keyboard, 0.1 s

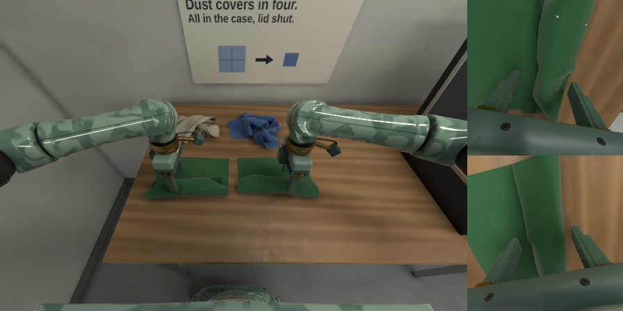R 166 466 280, 0 99 -15, 0 -15 -99, 69. L -174 464 281, 0 99 -16, 1 -16 -99, 66. Base. Head 0 52. Camera 516, 0 78 62, 100 0 0

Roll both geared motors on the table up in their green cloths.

R> s2 i4 L> s2 i4
